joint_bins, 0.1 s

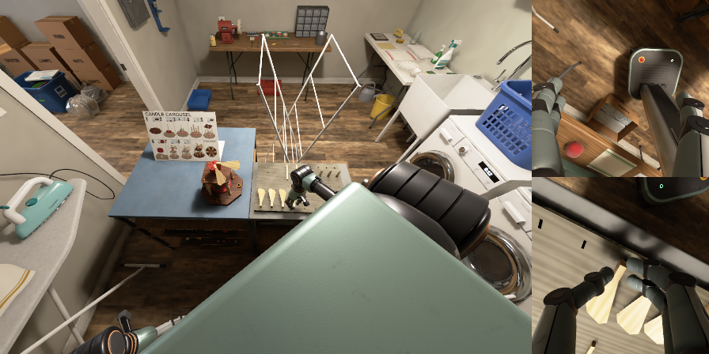R joints -10 28 85 30 -79 -83, 338 -409 861, -6 3 -100, 17 99 2, 14, tips 0 -16 146, 12 15 146, -12 15 147. L joints -35 5 138 2 -103 92, 225 255 1011, 1 4 -100, -3 -100 -4, 126, tips 0 75 145, 12 -74 147, -12 -74 147. Torso joints 934. Base. Camera 108 -45 1684, 45 -35 -82, -61 -79 0

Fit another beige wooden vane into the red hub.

130 126 123 127 130 126 29 128 128 128 128 128 128 128 128 128 128 128 128 128 128 128 255 128 128 128 128 128 128 128 128 128 128 128 128 128
